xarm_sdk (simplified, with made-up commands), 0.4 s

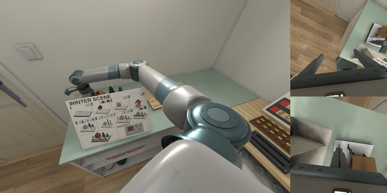R 685 -143 64, -5 2 -100, 94 -35 -5, 2. L 684 161 308, 0 0 -100, 9 -100 0, 128. Base. Head -47 44. Camera 113 -60 630, 49 -53 -70, -73 -68 0
right.set_servo_cartesian([685.0, -143.5, 63.8, -177.2, 0.0, 69.5])
right.set_gripper_position(16)
left.set_servo_cartesian([683.8, 160.8, 308.3, -179.7, 0.3, 5.0])
left.set_gripper_position(850)
base.move(0.0, 0.0, 0.0)
head.move(-47.1, 44.1)

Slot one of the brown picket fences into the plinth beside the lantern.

right.set_servo_cartesian([684.5, -143.5, 58.8, -177.2, 0.0, 69.4])
right.set_gripper_position(2)
left.set_servo_cartesian([683.7, 160.8, 308.3, -179.7, 0.3, 5.0])
head.move(-47.0, 44.0)
